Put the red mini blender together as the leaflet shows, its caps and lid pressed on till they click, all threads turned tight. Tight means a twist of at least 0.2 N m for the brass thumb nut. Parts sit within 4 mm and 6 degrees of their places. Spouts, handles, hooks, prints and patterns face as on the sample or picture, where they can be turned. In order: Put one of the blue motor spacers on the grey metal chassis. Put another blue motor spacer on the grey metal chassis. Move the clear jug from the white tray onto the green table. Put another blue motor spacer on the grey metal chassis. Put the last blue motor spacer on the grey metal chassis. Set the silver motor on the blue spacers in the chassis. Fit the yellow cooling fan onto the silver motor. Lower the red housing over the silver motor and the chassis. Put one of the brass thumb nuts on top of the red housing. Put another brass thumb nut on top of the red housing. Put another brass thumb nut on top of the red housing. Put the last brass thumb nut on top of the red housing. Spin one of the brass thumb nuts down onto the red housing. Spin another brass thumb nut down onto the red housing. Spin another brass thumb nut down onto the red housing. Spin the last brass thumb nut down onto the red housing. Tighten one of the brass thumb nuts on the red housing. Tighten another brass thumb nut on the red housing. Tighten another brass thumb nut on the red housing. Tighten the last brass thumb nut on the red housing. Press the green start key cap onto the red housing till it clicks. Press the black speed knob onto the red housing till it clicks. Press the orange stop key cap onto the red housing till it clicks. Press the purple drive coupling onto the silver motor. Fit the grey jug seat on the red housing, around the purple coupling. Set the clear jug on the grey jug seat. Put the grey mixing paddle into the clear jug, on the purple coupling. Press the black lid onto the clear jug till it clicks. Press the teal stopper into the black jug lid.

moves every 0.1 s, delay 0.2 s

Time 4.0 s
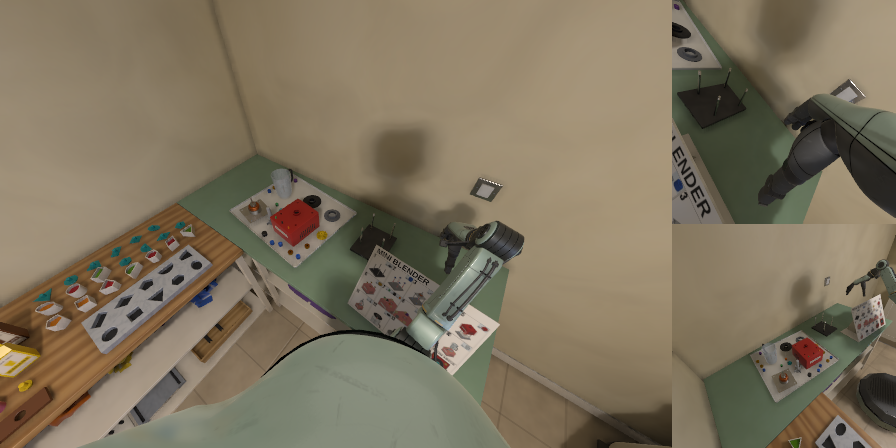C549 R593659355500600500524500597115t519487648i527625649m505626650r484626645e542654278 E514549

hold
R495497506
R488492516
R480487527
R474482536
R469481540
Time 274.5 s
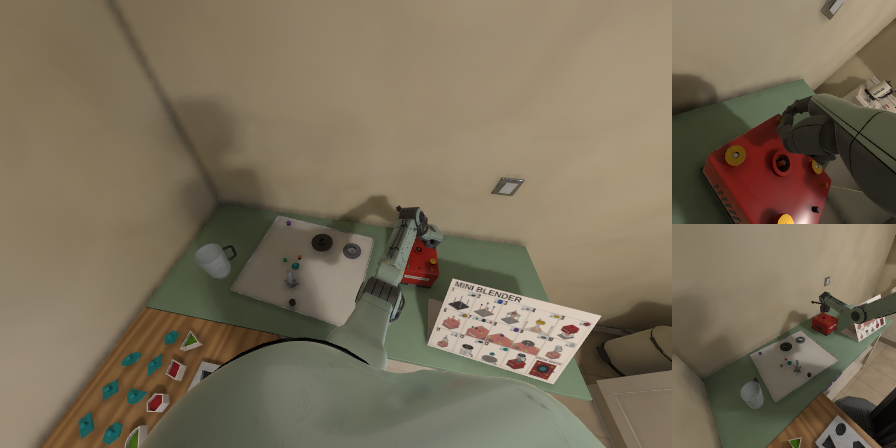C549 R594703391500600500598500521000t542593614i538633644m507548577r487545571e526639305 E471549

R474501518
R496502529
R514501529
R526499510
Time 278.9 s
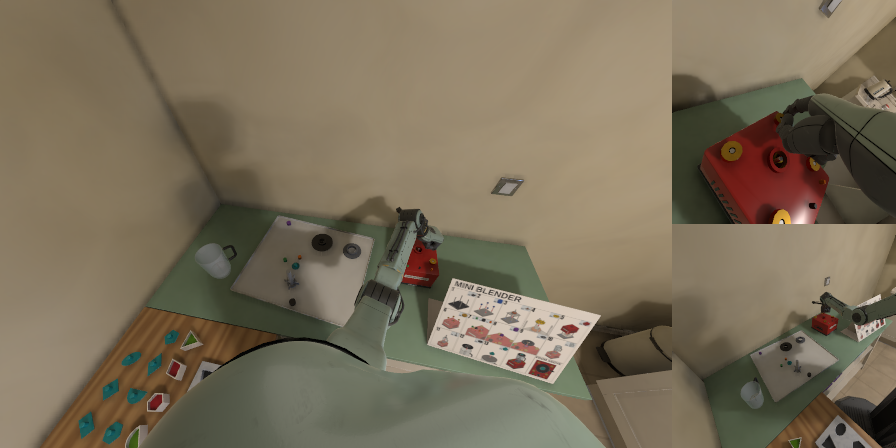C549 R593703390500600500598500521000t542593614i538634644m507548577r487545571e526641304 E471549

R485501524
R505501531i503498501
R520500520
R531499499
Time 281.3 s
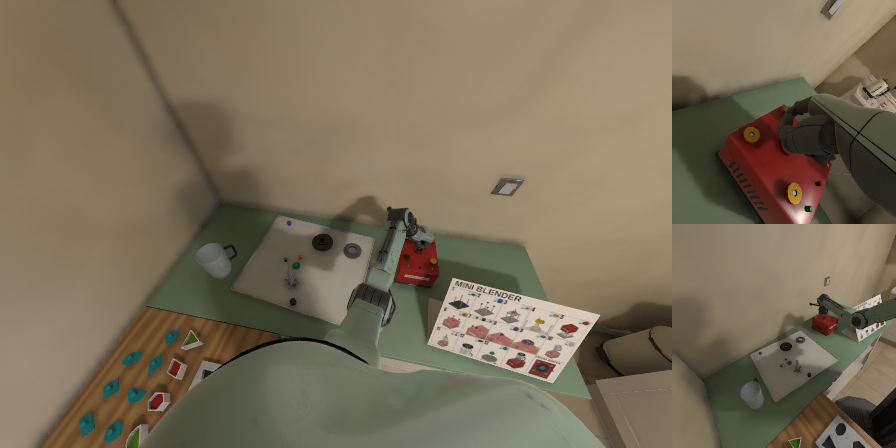C549 R586703394501600500598500521000t542593614i535627647m507548577r487545571e522644303 E471549

R520500476i500503498
R497500467i498503499
R478500477i498501500
R468500501i498498501
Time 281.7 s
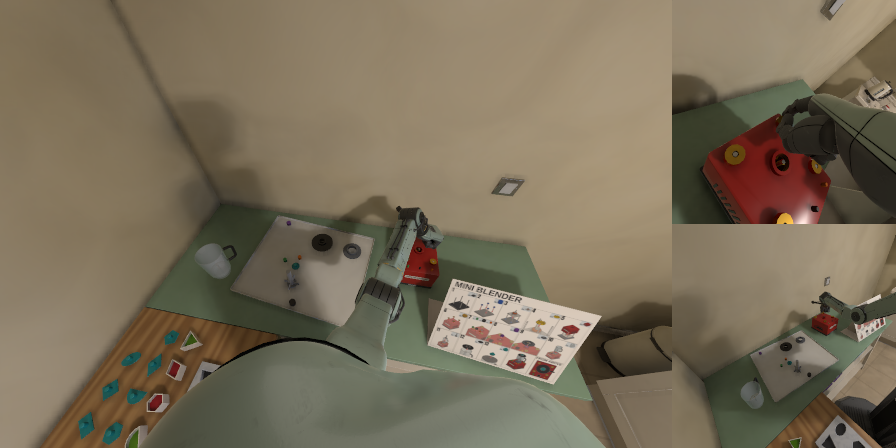C549 R594703390500600500598500522000t542593614i539634644m507548577r487545571e526640304 E471549

R478501520
R500502530i502498501
R518502525
R529500504i504505498
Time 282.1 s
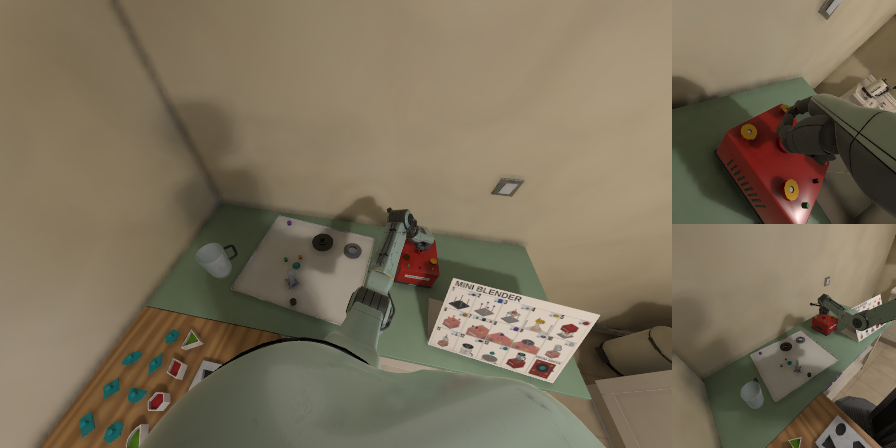C549 R586703393501600500598499521000t542593614i534631645m507548577r487545571e522645302 E471549

R528499483
R509499470i499505498
R488500469i498501500
R473500489i498499501
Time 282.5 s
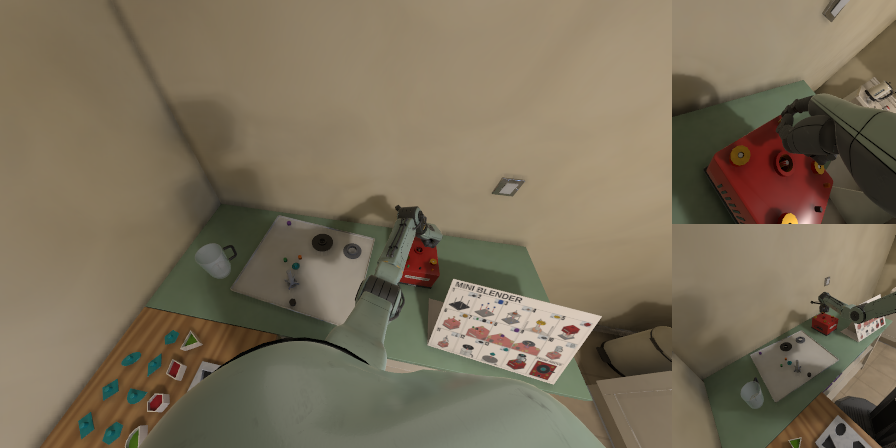C549 R594703392500600500598500522000t542593614i540633644m507548577r487545571e526639305 E471549

R470501512i498498501
R488501526
R509501531i503498501
R524500515
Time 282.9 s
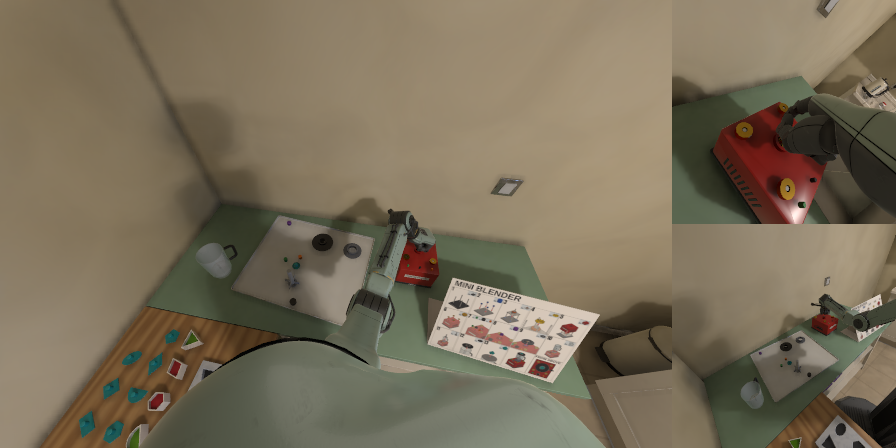C549 R586703393501600500598499521000t542593614i535630646m507548577r487545571e522644303 E471549

R532500492i502504498
R519500476i500503499
R497499467i498502499
R479500478i498500500
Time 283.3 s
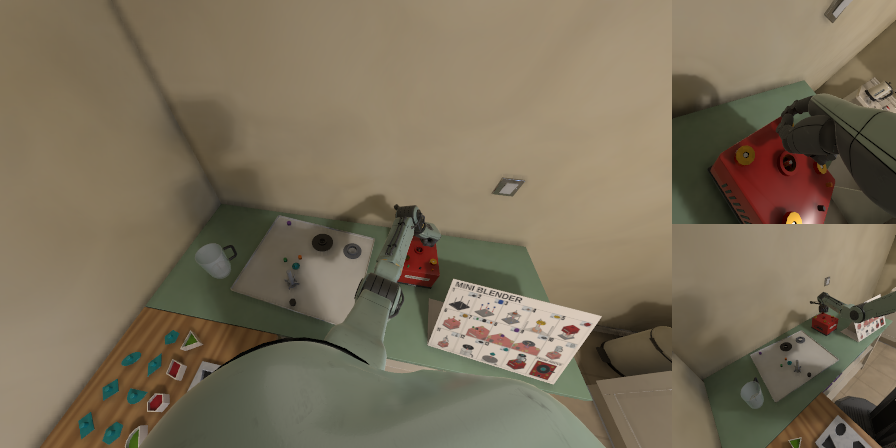C549 R594703394500600500598500522000t542593614i540632645m507548577r487545571e526638306 E471549

R469501501i499498501
R478501520i499499500
R500502530i502498501
R518501525i502499500
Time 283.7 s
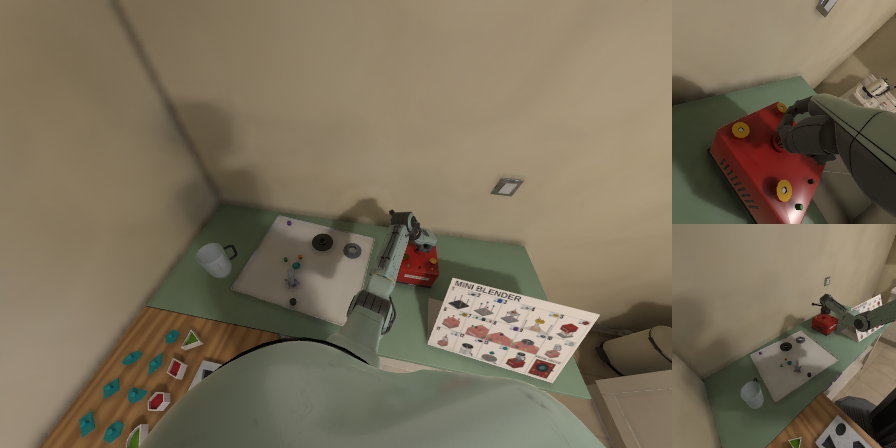C549 R586703391501600500598499521000t542593614i535632645m507548577r487545571e522645302 E471549

R529500503
R528499483i501505498
R508499470i499503499
R487500469i497501500
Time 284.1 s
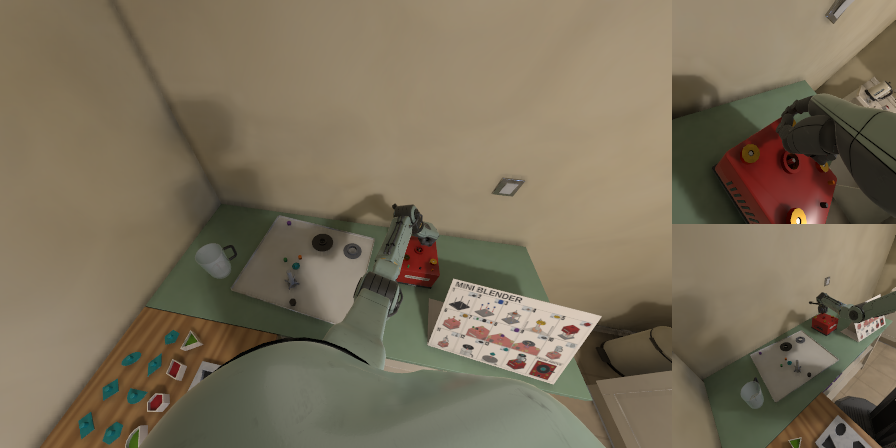C549 R593704395500600500598500522000t542593614i540631645m507548577r487545571e526638307 E471549

R473501489i498498501
R471501512i499498501
R489501526
R509501531i503498501
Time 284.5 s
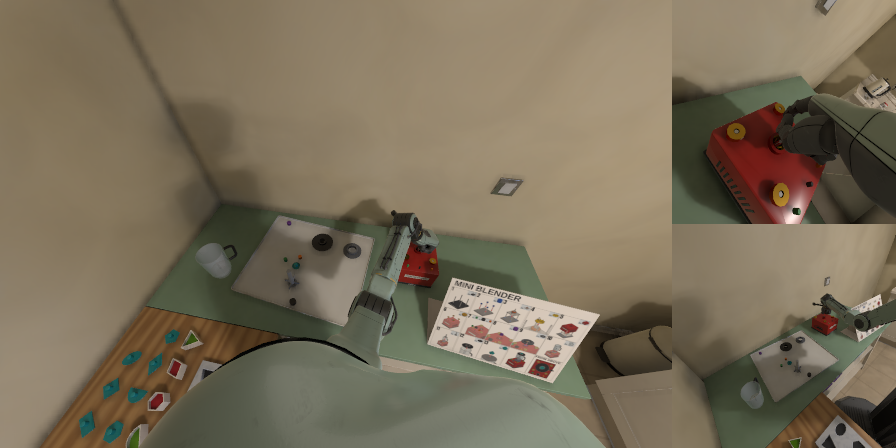C549 R587703389500600501598499521000t542593614i535634644m507548577r487545571e523646300 E471549

R524500515i503502499
R532499492i502504498
R519500475i500503499
R497499467i498503499
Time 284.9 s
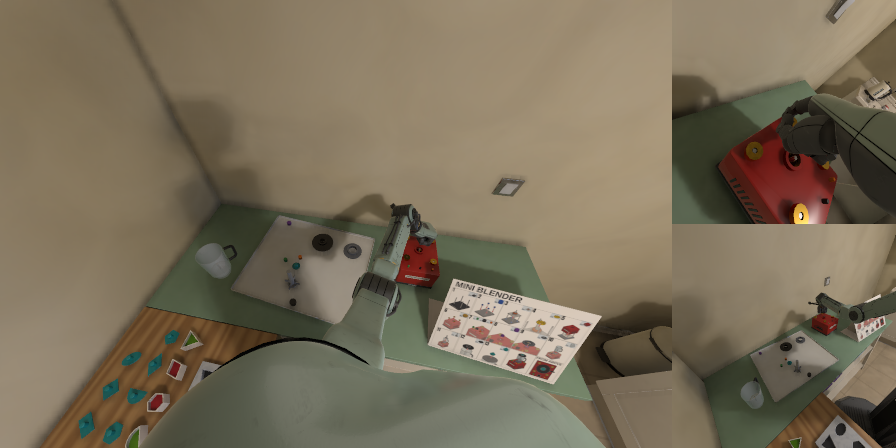C549 R591704396500600500598500522000t542593614i539629646m507548577r487545571e525638307 E471549

R478500478i498500500
R469500502
R479501520i499499501
R500502530i502498501
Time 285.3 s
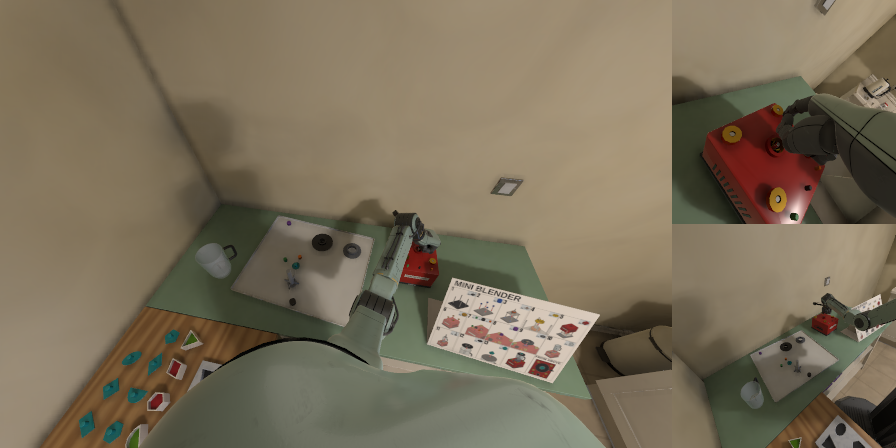C549 R589703388500600501598500521000t542593614i537633644m507548577r487545571e523646300 E471549

R518501524i502500500
R529499503i502503499
R527499483i501504498
R508500471i499503499
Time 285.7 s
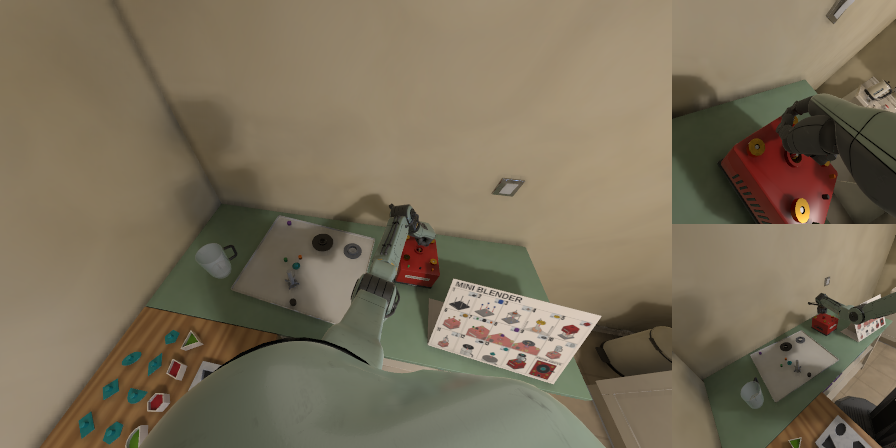C549 R591704396500600500598500522000t542593614i539630646m507548577r487545571e526638307 E471549

R487500469i497501499
R473500488
R470501511i499498501
R488501525i500499501
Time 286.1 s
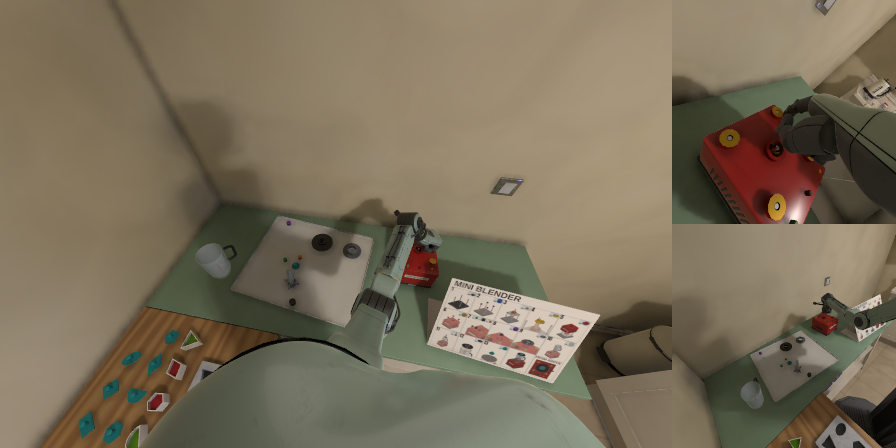C549 R590703387500600501598500521000t542593614i537633644m507548577r487545571e524645300 E471549

R509501530
R523500515
R531499493
R521500477
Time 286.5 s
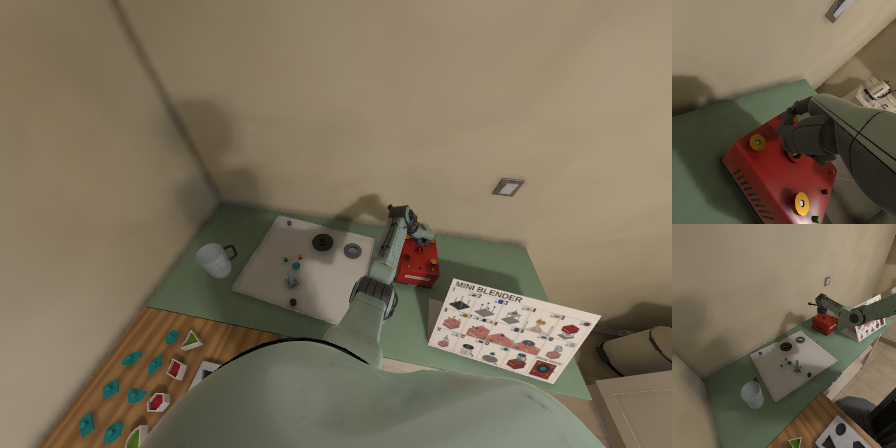C549 R588704396501600500598499521000t542593614i537630646m507548577r487545571e524640306 E471549

R499500468i497501499
R486501472i498499500
R489501486
hold
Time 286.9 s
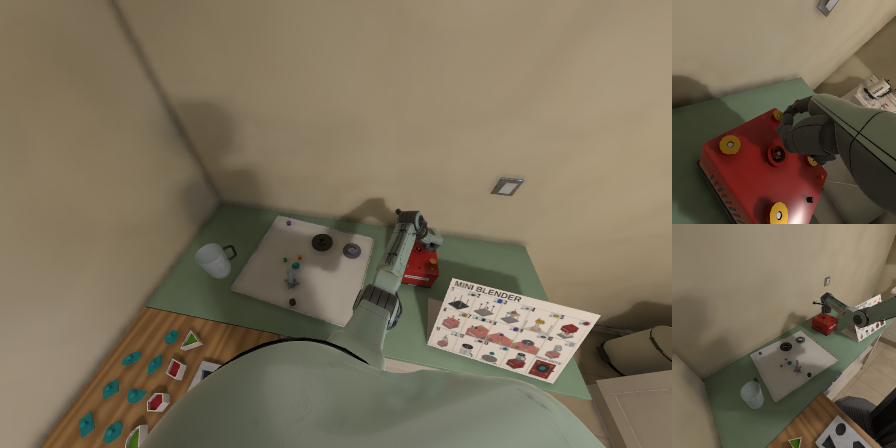C549 R592704388500600500598500521000t542593614i537633644m507548577r487545571e525643302 E471549

hold
hold
hold
R499492499
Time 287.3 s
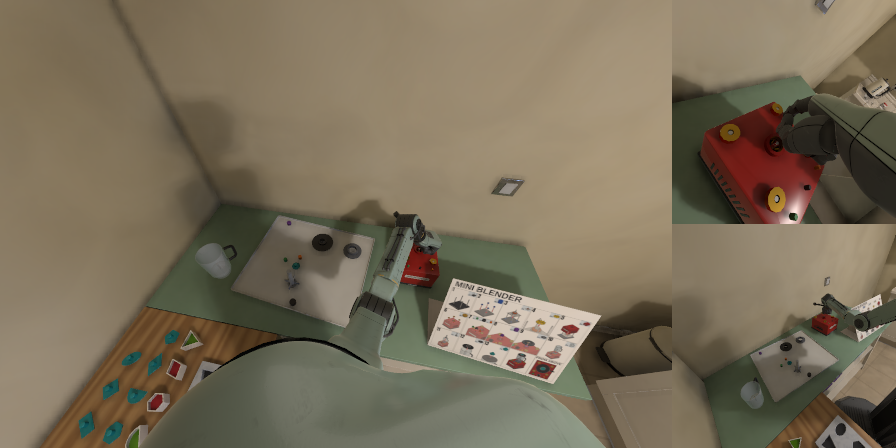C549 R591704386500600500598500521000t542593614i536632645m507548577r487545571e523647298 E471549

R499487499
R500486500
R501488500
R501492500
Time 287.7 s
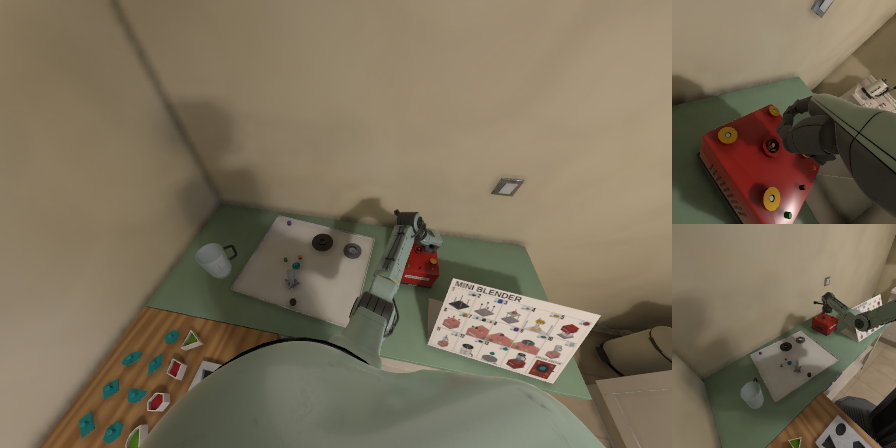C549 R591700386500600500598499521000t542593614i536632645m507548577r487545571e524647298 E471549

hold
hold
R499500500
hold
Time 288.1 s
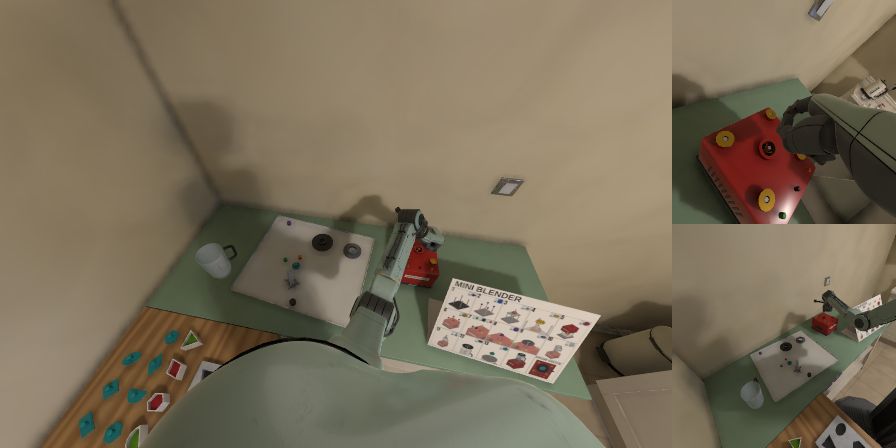C549 R591697386500600500598500521000t542593614i536632645m507548577r487545571e524646298 E471549

hold
R500501501
hold
hold
hold
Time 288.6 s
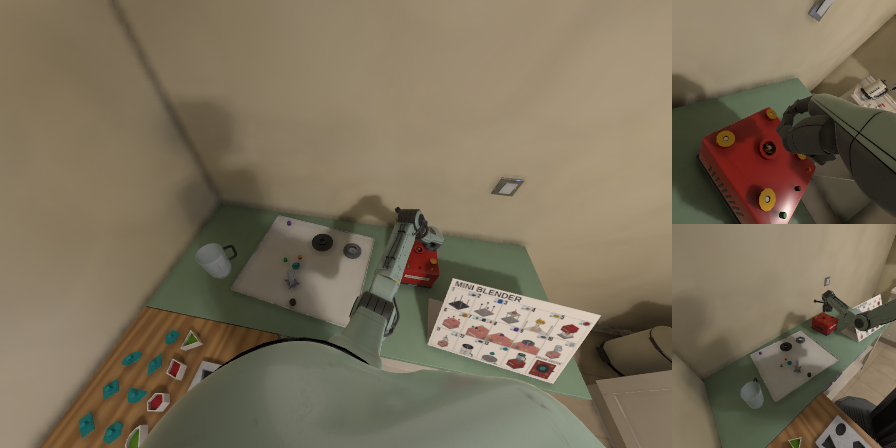C549 R591698386500600500598500521000t542593614i536632645m507548577r487545571e523646299 E471549

Rt500498503i500499501m500500501
Rt498481519i499498502m500498514
Rt492449534i496495503m500512547r500501503
Rt486420532i495494503m500550566r500502505
R500500500t483417515i496495503m502575553r500502507
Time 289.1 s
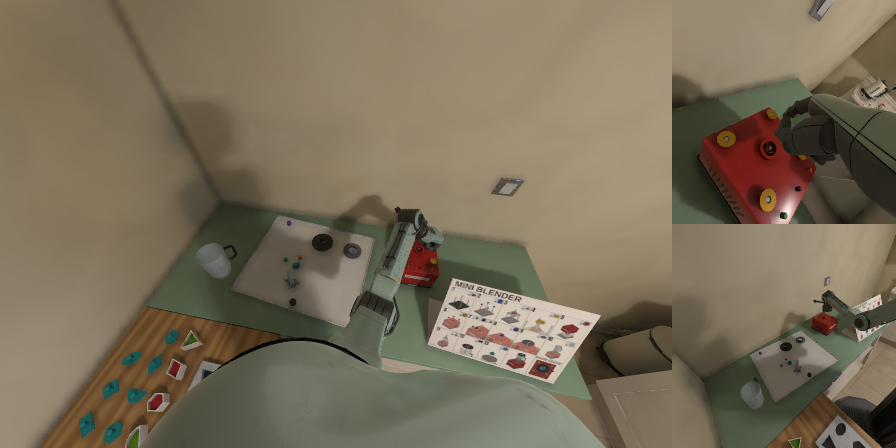C549 R591698386500600500598500521000t541583626i536631646m507546587r487545571e523646299 E471549

Rt485442500m501564523
Rt491471495r500502504
Rm500511499
hold
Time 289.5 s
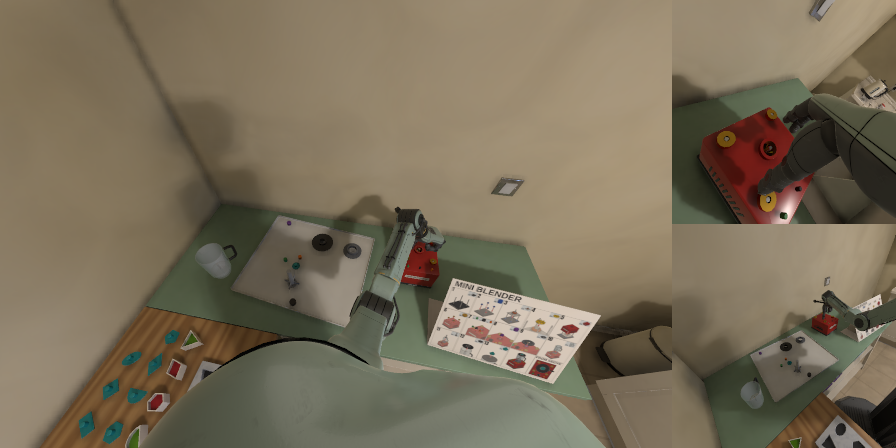C549 R591698386500600500598500521111t522493649i531626649m508620651r487547578e524646299 E471549

R500499500t499505501i500496501m500499500
R501495501500496500500t499509501i500493501m500494500
R503490502500492500500t500511501i500490500m500491500
R504485502500488500500t500511500i500490500m500490500
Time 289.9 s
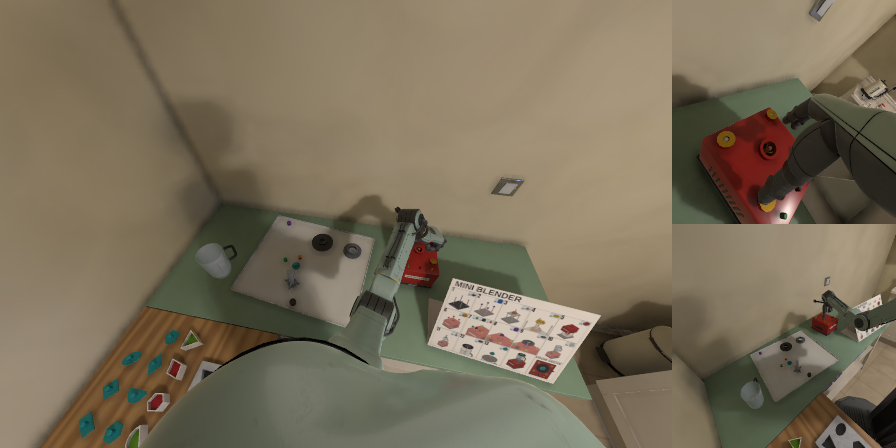C549 R591697386500600500598500522114t520490648i531622650m508624650r487549580e524646299 E471549

R505481504500485500500t500511500i500490500m500489500
R506480504500484500500t500511500i500491500m500489500
R506479505501483500500t500511500i500490500m500489500
R506479505501483500500t500511500i500490500m500490500
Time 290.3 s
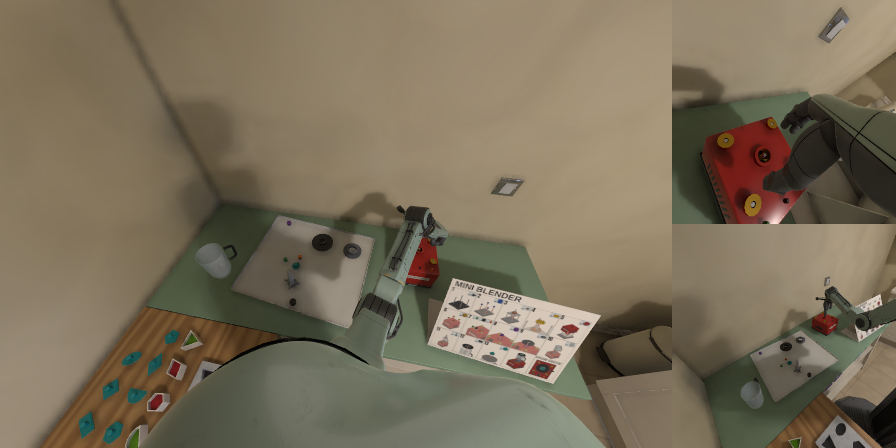C549 R593690388500600500591500541086t519505649i531609650m508611650r487549580e525647297 E471549

R506478504500483500500t500510500i500489500m500489500
R505478504500483500500t500509500i500489500m500489500
R506479504500484500500t500509500i500489500m500489500
R506480505500484501500t500509500i500489500m500489500
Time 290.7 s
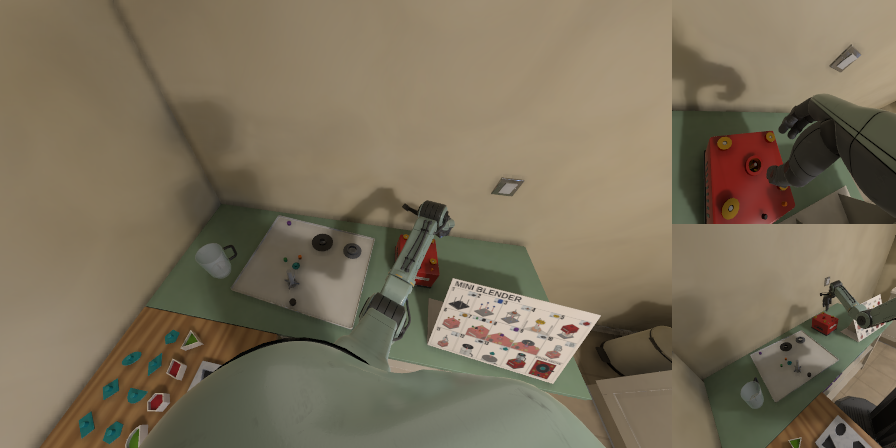C549 R596681390501600500577499563059t520518649i531596650m508597650r487549580e529645297 E471549

R506479505500483501500t500509500i500494500m500490500
R505479504500483500500t500502500i500494500m500495500
R506478504500483500500t500503500i500497500m500496500
R506479505500483500500t500502499i500497499
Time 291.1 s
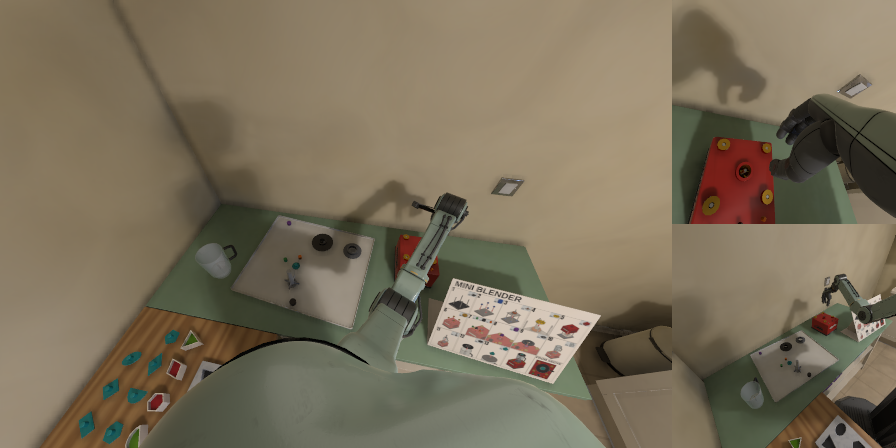C549 R598672392500600500559500581036t520529649i531584650m508584650r487549580e535641298 E471549

R506479505500483500500t500501500i500499500m500499500
R505479504500483501500t500501500m500499500
R505478504501484501500t500506499i500497500m500497499r500500498
R506479504500484500500t500501500i499500500m501500500r500499500
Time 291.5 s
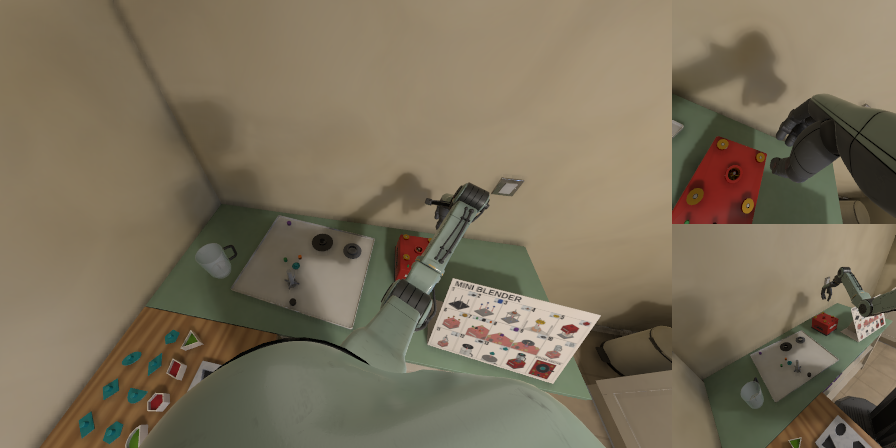C549 R601662394501600500535500594032t520530649i531581650m508581650r487549580e542635301 E471549

R506479504500483500500i500501500
R506478505500483500500r500500501
R505479505500483501500m500501500
R505479505500484501500
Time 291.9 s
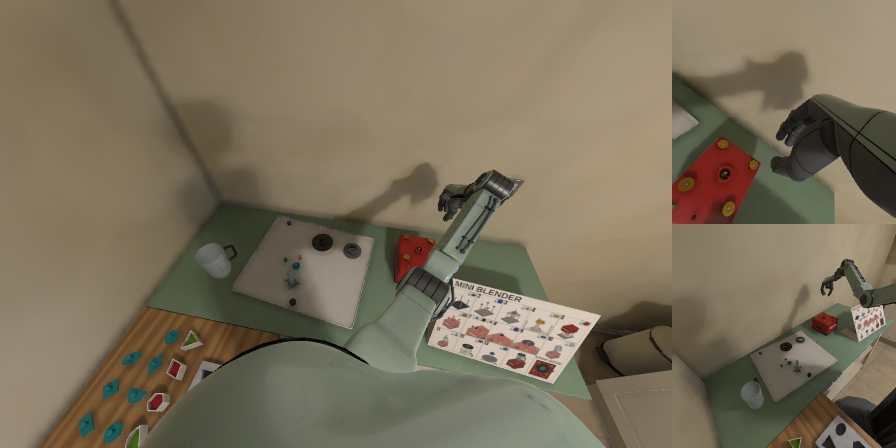C549 R604653396501600500510500599030t519532649i531581650m509581650r487548580e550625304 E471549

R506479504500484500500
R506478504500483500500
R505479504500484500500
R504483504501487500500
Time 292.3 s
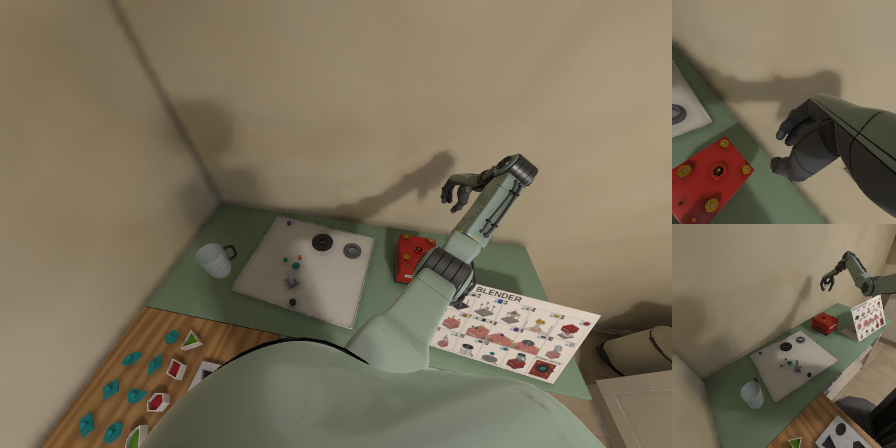C549 R606644398500600500484500599031t519531649i531581650m509581650r487548580e557612308 E471549

R503488503501491500500
R502493501500495500500
hold
hold
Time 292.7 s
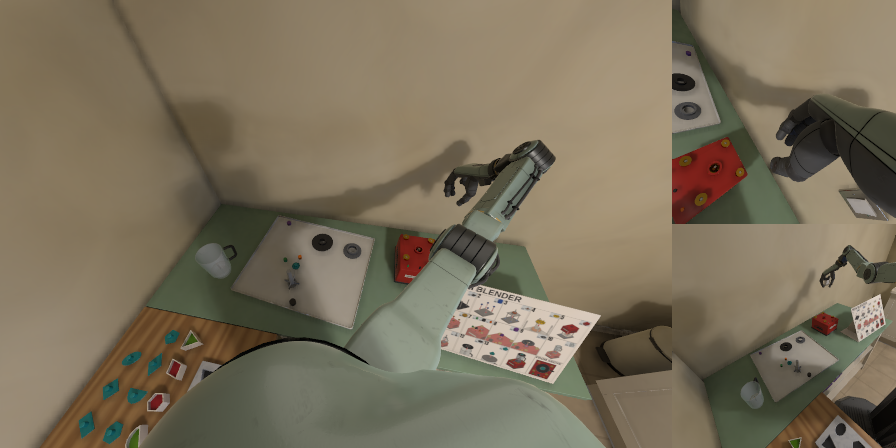C549 R608637400500600500467500594031t519531649i531581650m508581650r487548580e563596312 E471549

hold
hold
R500502500
R500506500e500506500
R499511500e500512500
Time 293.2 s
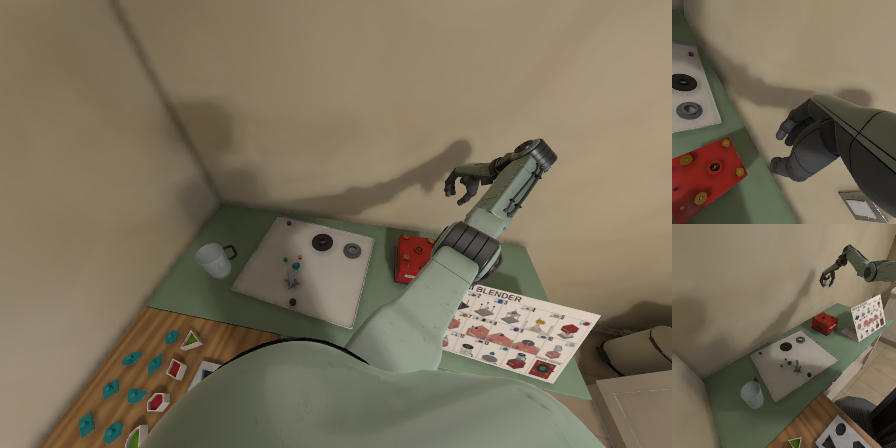C549 R608637400500600500466500594031t519531649i531581650m508581650r487548580e563594312 E471549

R499515500e500517500
R500519500e500519500
R500524500e500521500
R500526500e500522499
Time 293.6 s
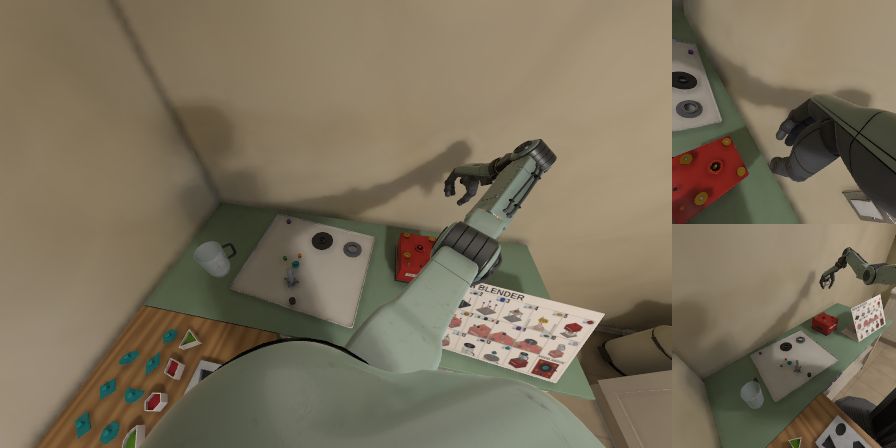C549 R608637400500600500467500594031t519531649i531581650m508581650r487548580e563594312 E471549

R500523499e500521500
R500518499e500520500
R500519500e500520500
R499519500e500520500
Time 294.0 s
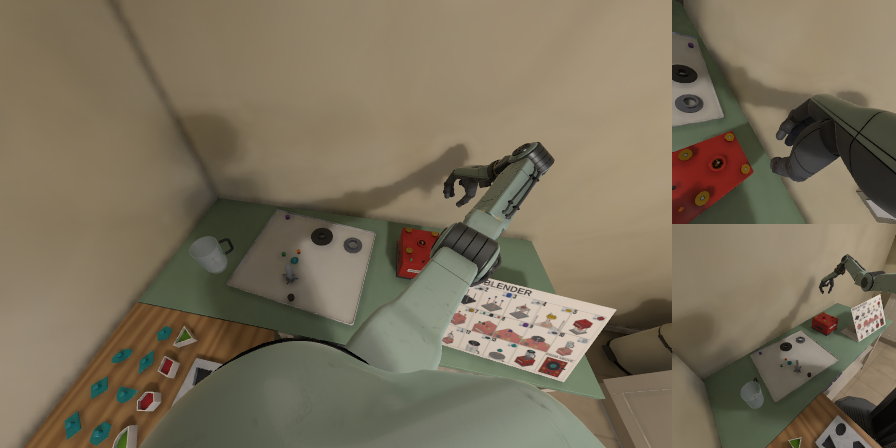C549 R608639400500600500467500594031t519531649i531581650m508581650r487548580e563595312 E471549

R499518500e500519500
R500517500e500518500
R500520500e500519500
R500520500e500520500
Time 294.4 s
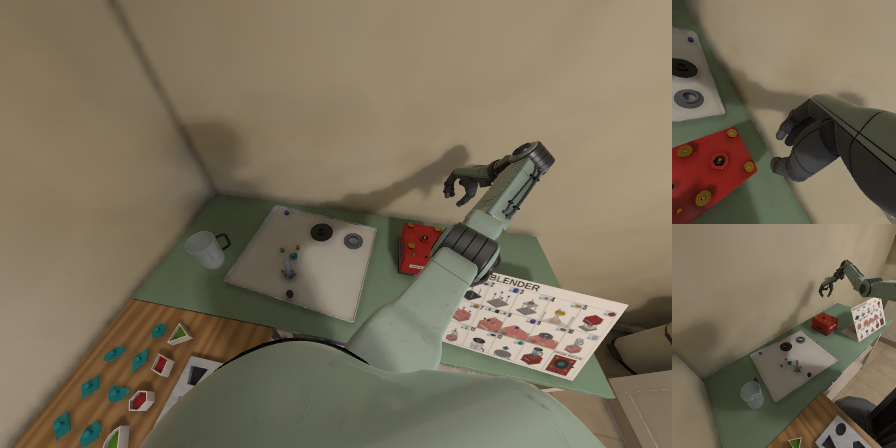C549 R608639400500600500467500594031t519531649i531581650m508581650r487548580e563596312 E471549

R500520500e500521500
R500520500e500522500
R499521499e500522500
R499519499e500520500
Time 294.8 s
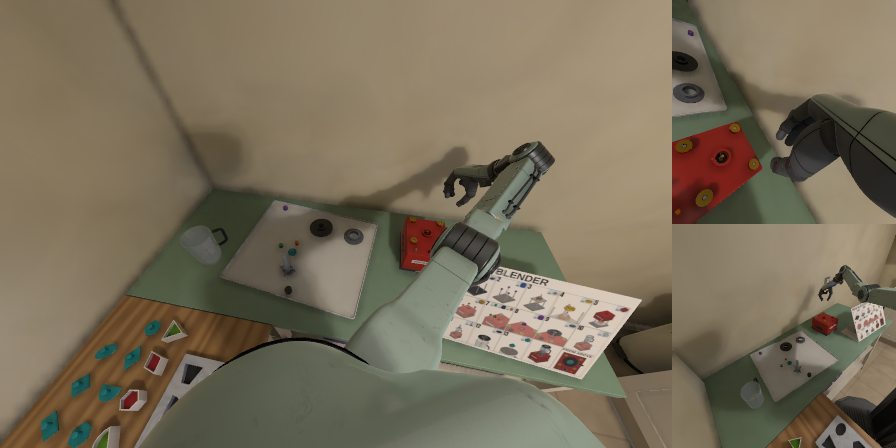C549 R608639400500600500467500594031t519531649i531581650m508581650r487548580e563595312 E471549

R500518500e500518500
R500520500e500519500
R500519500e500519500
R500519500e500519500
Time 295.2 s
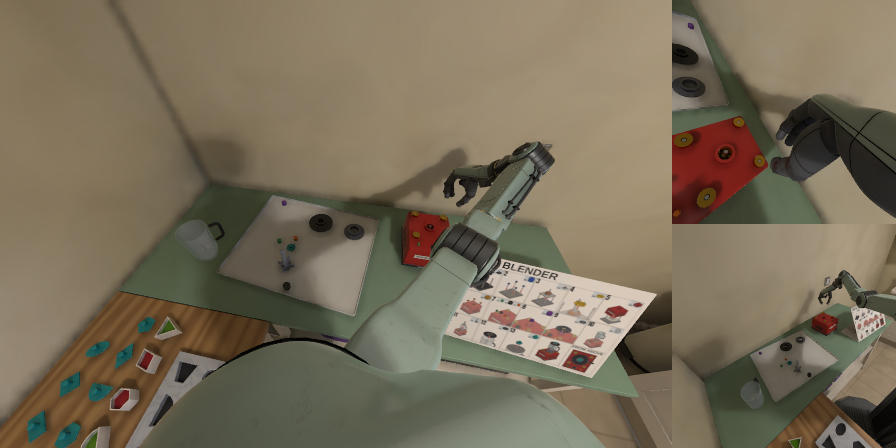C549 R608639400500600500467500594031t519531649i531581650m508581650r487548580e563595312 E471549

R500519500e500519500
R499519500e500520500
R499518500e500520500
R500518500e500519500
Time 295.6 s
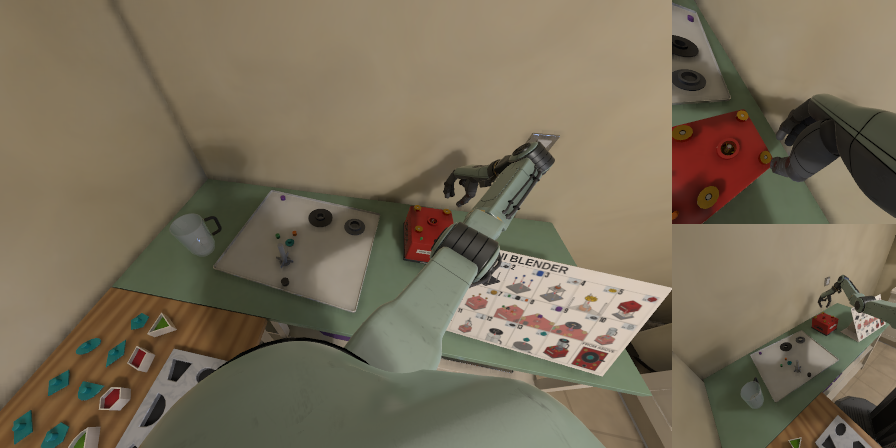C549 R608639400500600500467500594031t519531649i531581650m508581650r487548580e563595312 E471549

R500516499e501518500
R500512499e501516500
R500507500e500510500
hold
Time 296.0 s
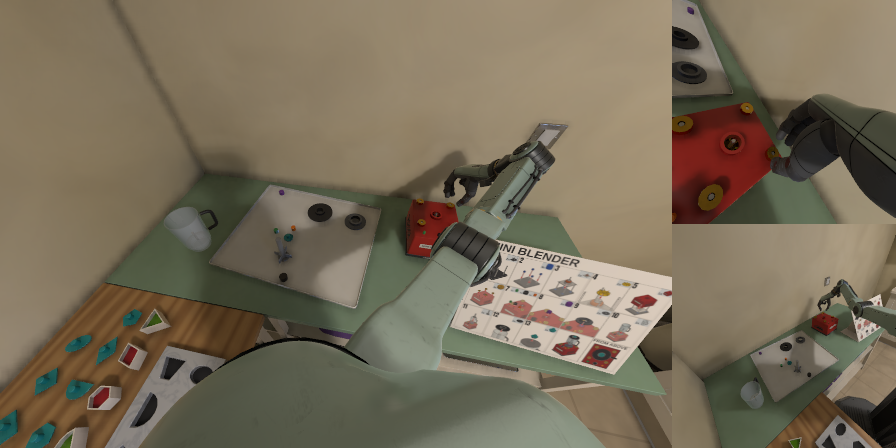C549 R608638400500600500467500594031t519531649i531581650m508581650r487548580e563595312 E471549

hold
hold
hold
R499507500
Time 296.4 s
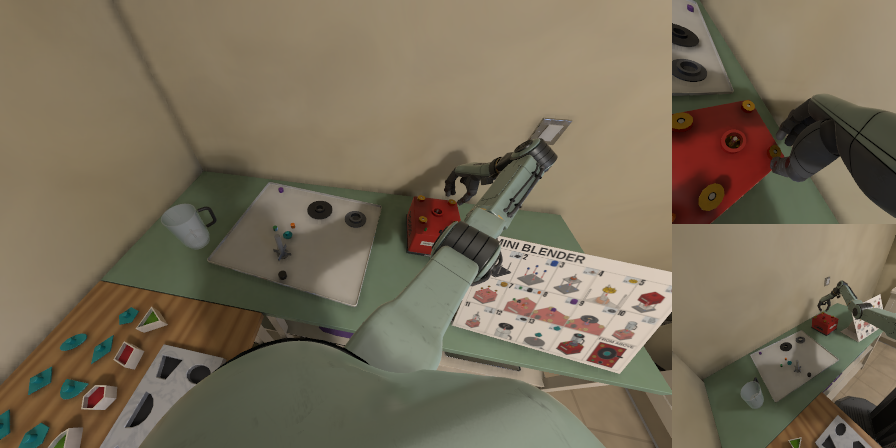C549 R608637400500600500467500594031t519531649i531581650m508581650r487548580e563594312 E471549

R499514500
R499516500
R500514500
R500508500500500500500
